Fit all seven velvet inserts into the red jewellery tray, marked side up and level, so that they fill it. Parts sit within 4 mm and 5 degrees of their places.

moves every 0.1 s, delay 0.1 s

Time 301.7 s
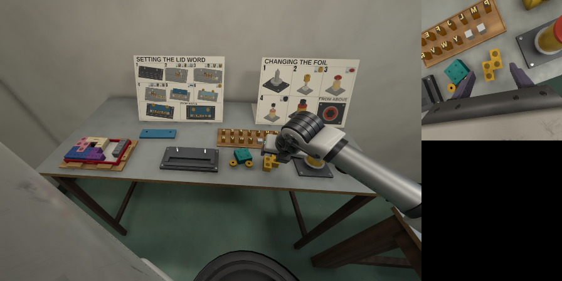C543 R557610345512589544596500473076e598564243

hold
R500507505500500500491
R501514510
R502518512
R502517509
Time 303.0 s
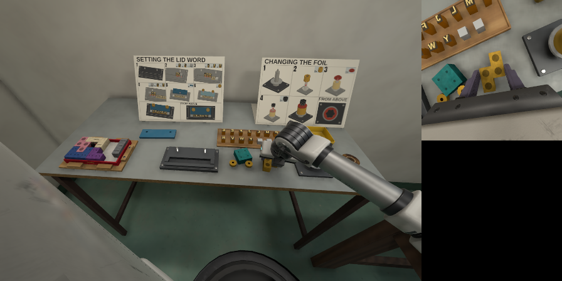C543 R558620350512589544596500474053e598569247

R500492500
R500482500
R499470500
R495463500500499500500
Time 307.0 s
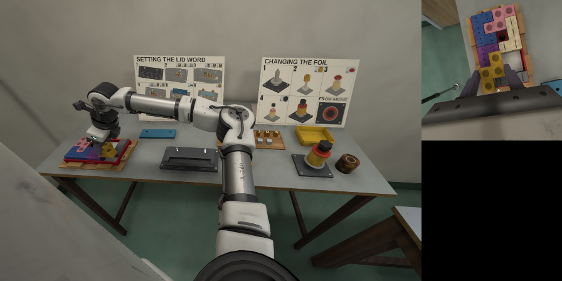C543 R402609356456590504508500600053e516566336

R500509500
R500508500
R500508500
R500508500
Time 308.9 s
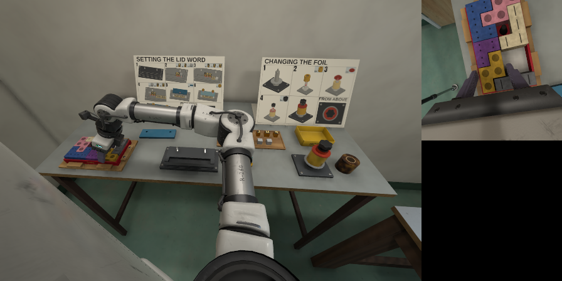C543 R402618355455589504508500600063e517570336

R504473500500501500500
R512464500500503500500
R526464500500507500514
R540472500500511500500
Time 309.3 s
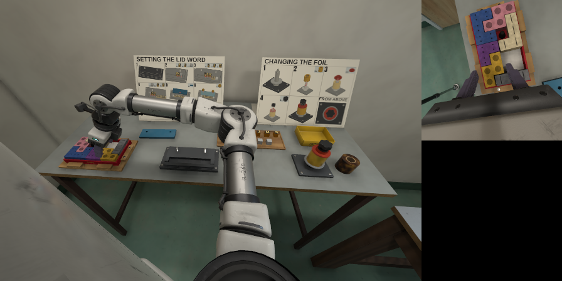C543 R405606356455589505511500599062e521563335

R550484500500514499500
R555493500500515499500e550494486
R557498500500515500500e551499483
R557501500500515500500e552498479
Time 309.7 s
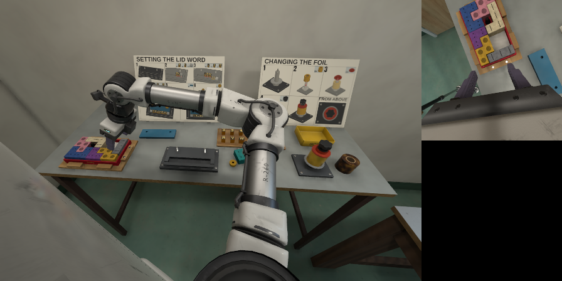C543 R425600355458589514530499595076e541560329

R557501501500515500500
R557500500499516500500
R557500500499516499500
R557500500500516499500
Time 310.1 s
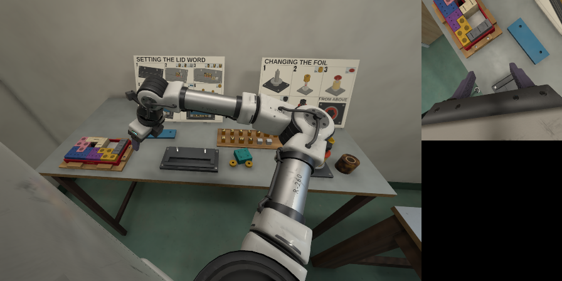C543 R448600355461589523550500586076e561558317

R557500500500515500500
R557501500500515500500
R557501500499515500500
R557500500499516499500
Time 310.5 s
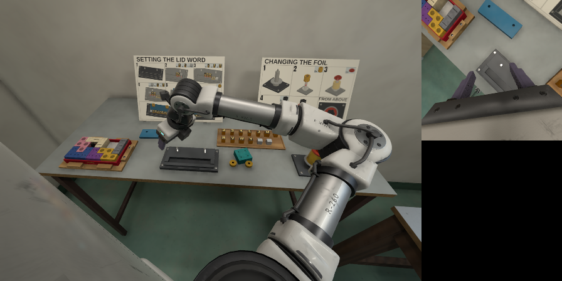C543 R471600355467589531568499574076e577558302

R558500499500516499500
R558500499500516499500
R557500500500515500500
R557500500500515500500
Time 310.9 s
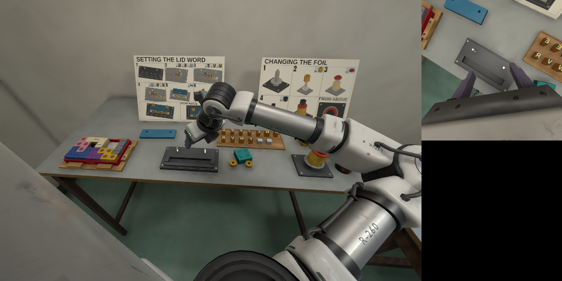C543 R495599354475589537582500557076e588559284

R558500499500516500500
R558501499499516499500e517508459
R555505499499515499500e513509463
R551512500500514500500
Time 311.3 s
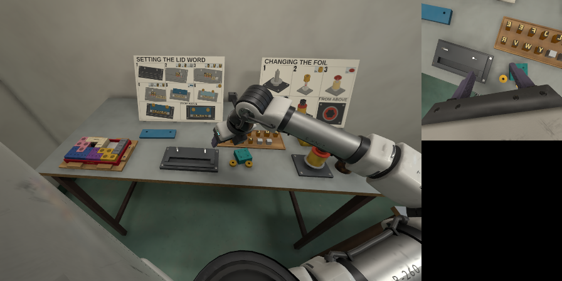C543 R518600354483589542593500538076e595562267

R541519499500511500500
R526524499500507500500
R512520500
R503511500
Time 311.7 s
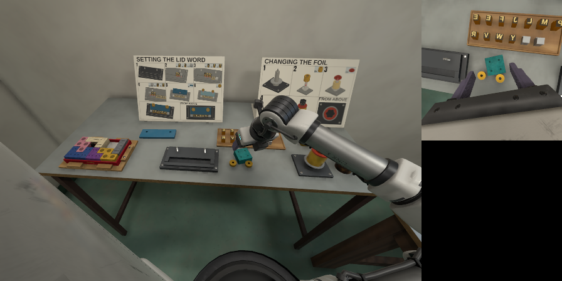C543 R533608353489589544597500525076e597567259

hold
hold
hold
R499507506500500500491
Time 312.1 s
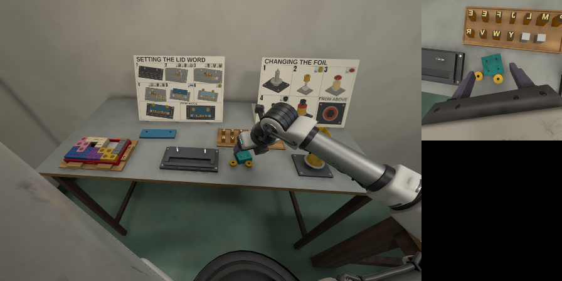C543 R533609353489589544597500525076e597568259

R497515512
R497519512
R497518509
R499516504
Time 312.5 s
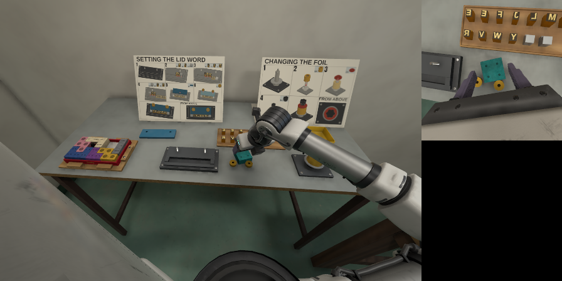C543 R532616357489589543597500525067e597570263

R499515502
R500509500
hold
hold
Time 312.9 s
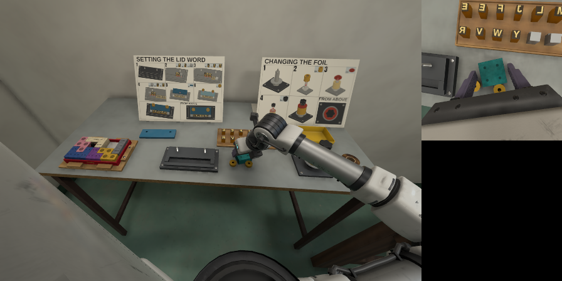C543 R532620358489589544597500525067e597572263

R500500500500499500483
hold
hold
hold
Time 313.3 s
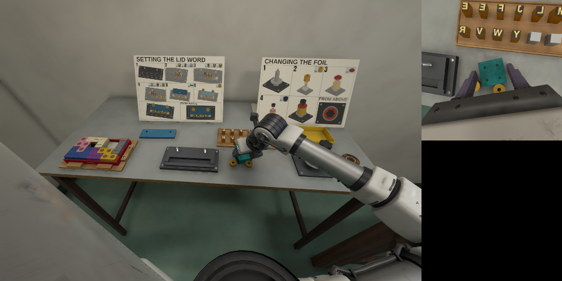C543 R532620358489589543597500526055e597572263

hold
hold
R500500500500500500496
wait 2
R500490500
R499480500
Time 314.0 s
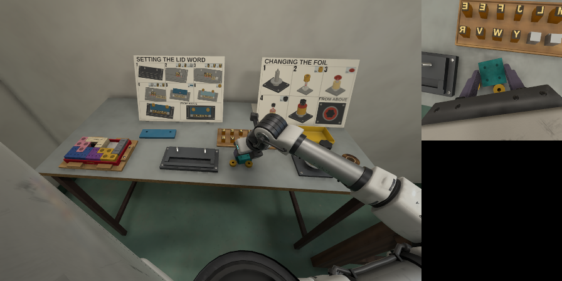C543 R532619358489589543597500526053e597572263

R498470500
R494465501500499500500
R482461502500495500500
R468463503500491500500
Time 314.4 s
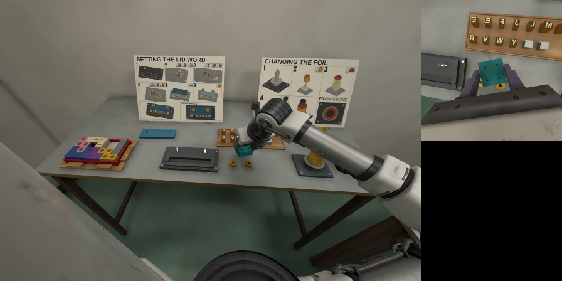C543 R529605358488589543596500528053e596565265

R455474504500488499500
R447487505500486500500
R444495505500485500500
R443499505500485501500
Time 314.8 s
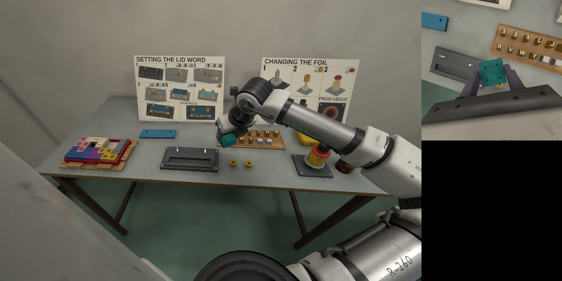C543 R509598360480590540589499545053e590559280

R443500505500485500500
R443500505500485500500
R443500505500485500500e473501542
R443500504500485501500
